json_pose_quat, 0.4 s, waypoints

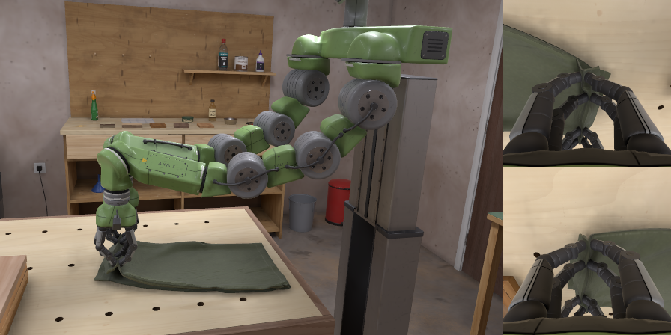R 654 -51 958, 5 0 -100, -100 -2 -5, 3, tips 18 -8 145, 18 11 146, -18 5 146, -18 -10 145. L 662 80 958, 5 0 -100, 100 2 5, 0, tips 18 2 145, 18 -14 146, -18 -3 145, -18 12 144. Base. Camera 609 1152 1478, -25 -93 -25, -97 25 5
{"right": {"position": [0.654, -0.051, 0.958], "rotation": [0.019, -0.715, 0.698, -0.019], "gripper": 0.003, "thumb": [0.018, -0.008, 0.145], "index": [0.018, 0.011, 0.146], "middle": [-0.018, 0.005, 0.146], "ring": [-0.018, -0.010, 0.145]}, "left": {"position": [0.662, 0.080, 0.958], "rotation": [0.018, 0.698, 0.715, 0.019], "gripper": 0.000, "thumb": [0.018, 0.002, 0.145], "index": [0.018, -0.014, 0.146], "middle": [-0.018, -0.003, 0.145], "ring": [-0.018, 0.012, 0.144]}, "base": [0.000, 0.000, 0.000]}

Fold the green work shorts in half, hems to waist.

{"right": {"position": [0.646, -0.052, 0.984], "rotation": [0.028, -0.715, 0.698, -0.031], "gripper": 0.000, "thumb": [0.018, 0.024, 0.123], "index": [0.018, -0.032, 0.113], "middle": [-0.018, -0.039, 0.109], "ring": [-0.018, 0.033, 0.112]}, "left": {"position": [0.654, 0.080, 0.984], "rotation": [0.029, 0.698, 0.715, 0.032], "thumb": [0.018, -0.029, 0.122], "index": [0.018, 0.032, 0.113], "middle": [-0.018, 0.038, 0.110], "ring": [-0.018, -0.030, 0.114]}}
